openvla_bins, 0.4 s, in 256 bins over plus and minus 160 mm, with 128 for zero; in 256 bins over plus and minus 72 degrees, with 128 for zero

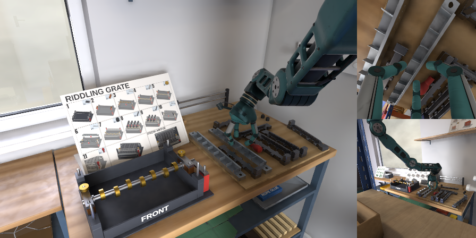R 231 78 937, -2 85 52, 87 -24 44, 50, tips 0 -34 153, 29 17 153, -29 17 152. Base. Camera 562, -1 -89 -46

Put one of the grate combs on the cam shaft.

128 129 129 128 128 128 86 128 128 128 128 128 128 128 128 128 128 128 128
